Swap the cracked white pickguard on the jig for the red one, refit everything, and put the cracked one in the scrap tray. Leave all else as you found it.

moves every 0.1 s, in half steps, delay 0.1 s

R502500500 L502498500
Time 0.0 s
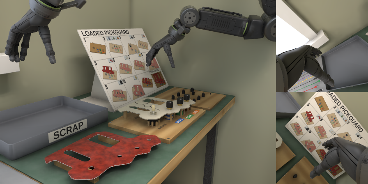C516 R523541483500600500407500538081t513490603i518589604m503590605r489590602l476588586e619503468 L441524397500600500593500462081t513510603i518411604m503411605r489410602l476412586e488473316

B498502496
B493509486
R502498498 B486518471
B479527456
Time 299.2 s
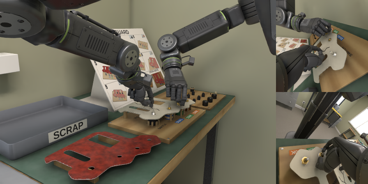C516 R534564432501600493512493401008t515525590i515555590m505536558r492533552l482533547e592489448 L503563418491599511449505414000t527434580i524408602m505467554r492468550l481468546e460494333

R500500502500544500500i500500501r500500502l500500501e537492512
R500498502502586500500r500500502l500500502
R500496502502620500500i500499500e608480527
R502496500500638500500t501500500e612470526
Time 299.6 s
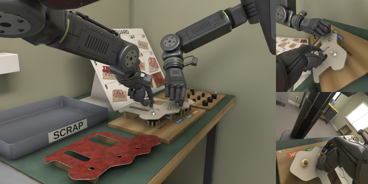C516 R533564432500600494495494400009t514524590i515555591m505536563r492533555l482533549e596488450 L503563418491599511449505414000t527434580i524408602m505467554r492468550l481468546e460494333

R502498502500646502500
R502500502498642504500t500502500i500498500e563428515
R502498502498606504500t500504500i501495500
R502496500496554504500t500501500i500499500
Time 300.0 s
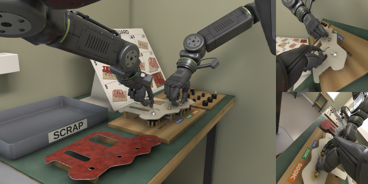C516 R534565433497600497429496430008t515525590i515555591m505536563r492533555l482533550e611482453 L503563418491599511449505414000t527434580i524408602m505467554r492468550l481468546e460494332

R500496498498482502500t500502499i500498499m500500499r500501499l500500499 Li500520505
R498498496498422500500t501505497i501496497m500500497r500500498l501500498e493566493
R498500498500382500500t501509496i501492496r500500497e453570489
R498500498498362500500i501493497m500500497l501500498
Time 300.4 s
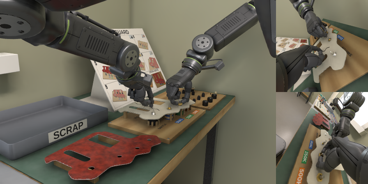C516 R534564433496600497423495437004t515527590i515551590m505536561r492534554l482533549e613481453 L503563418491599511449505414000t527434580i524407602m505467554r492468550l481468546e460494332

R498500498496354502500m500500497r500500498l501500498e386540474 Li500519504
R498500496496358500500t500505498i501495498m500500498l500500499
R500500498496394500500t500501499i500498499m500500501r499500500
R500500498498446500500t500499500i500501500m500500502r500500501l500500501 Li500519504
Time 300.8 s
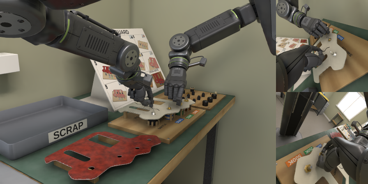C516 R534564432499600494485494401002t515529589i515551590m505536558r492533552l483533547e599488450 L503563418491599511449505414000t527434580i524408602m505467554r492468550l481468546e460494333

R500500500500518500500t500498500
R500500500500578500500i500501500e568490519 Li500519504
R502498500500618500500
R504496500500638500500e612468526
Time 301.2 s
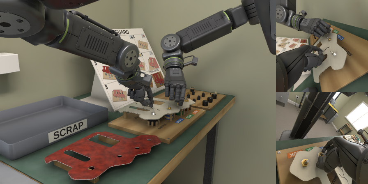C516 R533564432500600494494494400005t515527589i515552590m505536560r492533553l482533548e597489450 L503563418491599511449505414000t527434580i524407602m505467554r492468550l481468546e460494333

R504498502500646502500
R502500502500642502500t500499501i500499501m500500503r499500503l500500502e565428515
R502498502498606504500t500502500
R500496500496554504500t501506499i501496499m500501500r500501500l500501500
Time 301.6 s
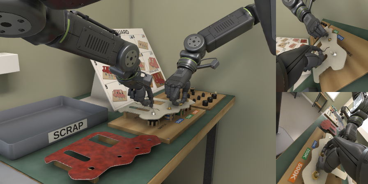C516 R534565433497600497436496423006t514526589i515553590m505536560r492533553l482533548e612483453 L503563418491599511449505414000t527434580i524408602m505467554r492468550l481468546e460494332

R500496498496482504500t501509497i501493497m500500497r500500497l500500498e506520499
R498496496498422500500t501509496i501493496
R498498498500382500500t501509496i501493497m500500497r500500498l501500498
R498498498498362500500m500500497r500500498l501501498e411554483 Li500519503
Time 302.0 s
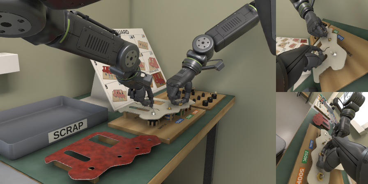C516 R534564433496600497422495437002t515529590i515551591m505536559r492533553l482533548e613481453 L503563418491599511449505414000t527434580i524408602m505467554r492468550l481468546e460494333

R498500498496354500500r500500498
R498500496496358500500t500506498i501494497l500500499e371518468
R500500496496396500500t500502499i500498499m500500501r500500501l500499500 Li500520504
R500500498498446500500t500499500i500501500l500499501
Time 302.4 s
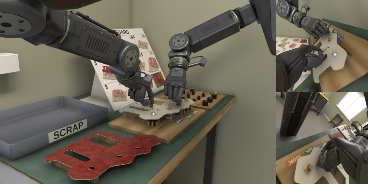C516 R534564432499600494485494401002t515530589i515551591m505536556r492533551l482534546e599489450 L503563418491599511449505414000t527434580i524407601m505467554r492468550l481468546e460494333

R500500500500516500500t500498500l500500501
R500500500502576500500t500498500i500502500e566490519
R502498500502618500500
R504496500500638500500e612464526
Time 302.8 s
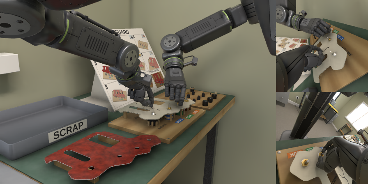C516 R533564432500600494495494400005t514527590i515553591m505536558r492533552l482533547e596489450 L503563418491599511449505414000t527434580i524407601m505467554r492468550l481468546e460494333

R504498502500648502500 Li499521505
R502498504498642502500t500502501i500498501m500500505r500500504l500500503
R502498502498606504500t500502500i500499500r500500503
R500496500496554504500t501505498i501496498m500500502r500501501l500500501
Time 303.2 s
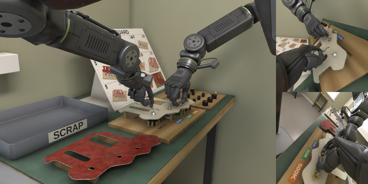C516 R534565433497600497436496423006t514526590i515554591m505536558r492533552l482533547e612482453 L503563418491599511449505414000t527434580i524408602m505467554r492468550l481468546e460494333

R498496496498482504500t500499500i500499500m500500501r500501501l500500501e506520499
R498496496498422502500t500502499i500496499m500500499r500501500 Li500521505
R498498498498382500500t501506498i501493497m500500498r500500498l501500498e449564489
R498500498498362500500t501509496i502492496m500500497
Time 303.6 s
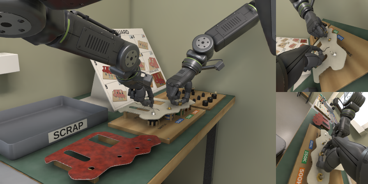C516 R534564433496600497423495437004t515527590i515552591m505536562r492534555l482533550e613481453 L503563418491599511449505414000t527434580i524408602m505467554r492468550l481468546e460494333

R498500498496354500500m500500497e384538474
R498500496496360500500t501506498i501494498r500500499
R498498496496396500500t501501499i500498499m500500501r500501500 Li500520504
R500498498498446500500t500499500i499500500m500500502r500500501l500500501
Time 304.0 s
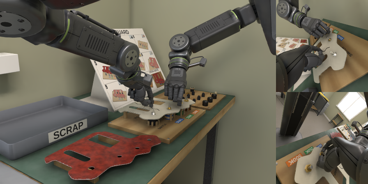C516 R534565432499600495476494403002t515529589i516551591m505536558r492534553l483533547e599489450 L503563418491599511449505414000t527434580i524408602m505467554r492468550l481468546e460494333

R500498500500516500500t500498500i499501500e510496505 Li500520504
R500498502502576500500t500498500i500502499
R502498502502618500500e604478527
R502496502500640500500t500499500i500501500
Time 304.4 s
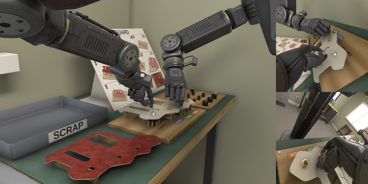C516 R534564432500600494495494400005t515526590i515552591m505536560r492534553l482533548e597489450 L503563418491599511449505414000t527434580i524407602m505467554r492468550l481468546e460494333

R504498502500648502500i500501500e605454519
R502498502498642502500t500502501i500499501m500500502r500500502l500500502
R502498502498606504500t500501500i500499500
R500496500496556504500t500505499i500496499m500501500r499500500l501500500
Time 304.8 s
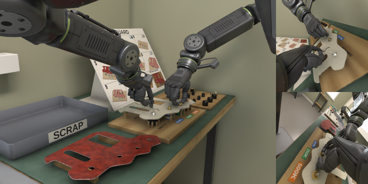C516 R534565433497600497429496430006t515526590i515553591m505536560r492534554l482533549e612483453 L503563418491599511449505414000t527434580i524408602m505467554r492468550l481468546e460494333

R498496496498482504500t499500500i500499500m500500501r500500501l500500501e506520499
R498496496498422502500t500502499i500497499m499500500r500500499l500500499
R498498496498380500500t501506498i501495498m500500498r500500498l500500498e447564488
R498498498498362500500t501509496i501493496m500500497
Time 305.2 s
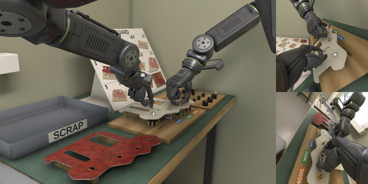C516 R534564433496600497422495437004t514527590i515552591m505536562r492534555l482533550e614482453 L503563418491599511449505414000t527434580i524408602m505467554r492468550l481468546e460494333

R498498498496354500500r500500498l501500498e382536476
R498500496496360500500t500506498i501494498e375518469
R500500496496396500500t499501499i501497499r500501500l500500501
R496500498498438500500t498498501i500501500m500500501r500500501
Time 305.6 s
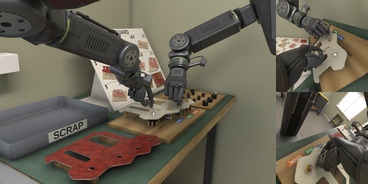C516 R534564432499600495476494403002t517529589i515552591m505536559r492534553l483533547e600489450 L503563418491599511449505414000t527434580i524408602m505467554r492468550l481468546e460494333

Rt498498500i500502500
Rt498498500i499502500
Rt499498500i499503500
Rt499497501
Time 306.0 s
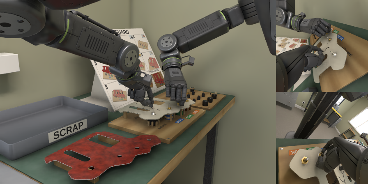C516 R534564432501600493512493401005t516526590i515553591m505536560r492534553l482533548e592489448 L503563418491599511449505414000t527434580i524408602m505467554r492468550l481468546e460494333

Rt500498500i500502500 Li499520503
Rt500498500i500502500m500500501r500500501l500500501
R500500500500506500500m500500502
R502500502500536500500r500500502e529494511 Li499521504
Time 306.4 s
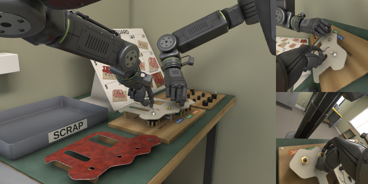C516 R534564432501600493512493401010t515524590i515556591m505536560r492534554l482533549e592489448 L503563418491599511449505414000t527434580i524408601m505467554r492468550l481468546e460494333

R502498502500570500500t500499501l500500501
R502498502500598500500m500500501
R502498502500610502500e596478524
R502498502500616502500i500500501
